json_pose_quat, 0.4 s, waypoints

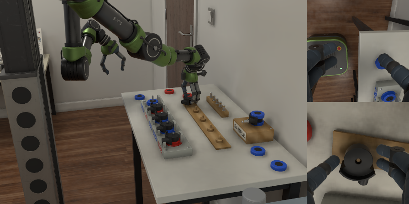R 572 191 878, 0 0 -100, 26 -96 0, 55, tips 0 -36 145, 12 35 147, -12 36 147. L 247 449 973, 14 -1 -99, 99 -8 14, 61, tips 0 40 145, 12 -39 147, -12 -39 146. Base. Camera 107 -1292 1510, 18 91 -39, 98 -20 -3
{"right": {"position": [0.572, 0.191, 0.878], "rotation": [0.002, 0.991, 0.133, 0.001], "gripper": 0.055, "thumb": [0.000, -0.036, 0.145], "index": [0.012, 0.035, 0.147], "middle": [-0.012, 0.036, 0.147]}, "left": {"position": [0.247, 0.449, 0.973], "rotation": [0.054, 0.734, 0.675, 0.048], "gripper": 0.061, "thumb": [0.000, 0.040, 0.145], "index": [0.012, -0.039, 0.147], "middle": [-0.012, -0.039, 0.146]}, "base": [0.000, 0.000, 0.000]}

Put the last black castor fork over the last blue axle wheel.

{"right": {"rotation": [0.002, 0.991, 0.133, 0.002], "gripper": 0.040, "thumb": [0.000, -0.027, 0.145], "index": [0.012, 0.028, 0.146], "middle": [-0.012, 0.028, 0.146]}, "left": {"position": [0.246, 0.449, 0.973], "gripper": 0.062}}
